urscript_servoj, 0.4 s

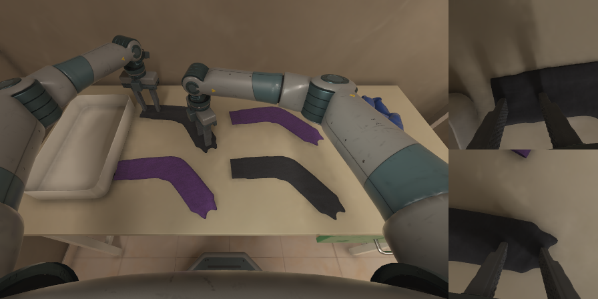R joints 75 5 -89 81 -105 87 -44, 600 79 828, 0 0 -100, -86 -51 0, 50. L joints 75 31 -81 57 -101 84 -159, 763 320 827, 0 0 -100, -7 -100 0, 50. Torso joints 708. Base. Head 0 55. Camera 129 2 1422, 57 0 -82, 0 -100 0
servoj([1.3066, 0.0837, -1.5504, 1.4150, -1.8348, 1.5227, -0.7747]) # right
rq_move(155) # right
servoj([1.3133, 0.5416, -1.4159, 0.9913, -1.7691, 1.4640, -2.7733]) # left
rq_move(155) # left
set_torso([0.708])
set_base([0.000, 0.000, 0.0000])
set_head([0.0014, 0.9586])

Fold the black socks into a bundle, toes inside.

servoj([1.2983, 0.0810, -1.5561, 1.4068, -1.8419, 1.5138, -0.7781]) # right
servoj([1.3049, 0.5393, -1.4177, 0.9859, -1.7719, 1.4539, -2.7757]) # left
set_base([0.000, 0.000, -0.0004])
set_head([0.0043, 0.9585])
